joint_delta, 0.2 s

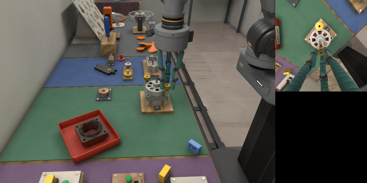R joints -43 54 12 126 -13 49 162, 444 53 103, 0 0 -100, -10 -99 0, 23. Torso joints 697. Base. Camera 569 663 489, -3 -83 -56, -100 4 -1

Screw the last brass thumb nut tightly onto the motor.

R500499502501501497496510
